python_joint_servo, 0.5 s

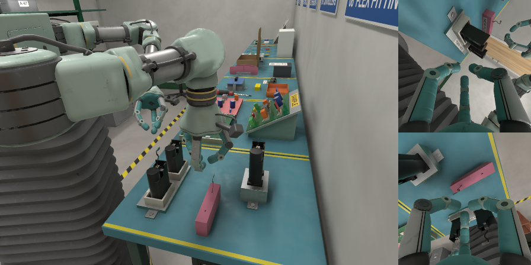R joints 89 42 -90 92 -125 108 6, 535 -248 123, -1 0 -100, -99 -16 1, 16, tips 0 -16 132, 13 8 133, -14 8 133. L joints 90 39 -115 126 -124 16 69, 392 -29 122, 7 -83 -55, 85 -24 47, 20, tips 0 18 146, 15 -9 147, -15 -9 146. Torso joints 346. Camera 515 -701 438, 2 89 -46, 100 -6 -5
right.servo_j([1.557, 0.742, -1.576, 1.610, -2.183, 1.893, 0.099])
right.gripper.move(0.016)
right.move_thumb(0.000, -0.016, 0.132)
right.move_index(0.013, 0.008, 0.133)
right.move_middle(-0.014, 0.008, 0.133)
left.servo_j([1.568, 0.684, -2.007, 2.198, -2.172, 0.280, 1.197])
left.gripper.move(0.020)
left.move_thumb(0.000, 0.018, 0.146)
left.move_index(0.015, -0.009, 0.147)
left.move_middle(-0.015, -0.009, 0.146)
torso.move(0.346)

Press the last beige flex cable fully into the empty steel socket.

right.servo_j([1.430, 0.709, -1.582, 1.508, -2.218, 1.758, 0.098])
right.move_index(0.013, 0.008, 0.132)
left.servo_j([1.567, 0.684, -2.006, 2.199, -2.173, 0.280, 1.197])
left.move_thumb(0.000, 0.017, 0.146)
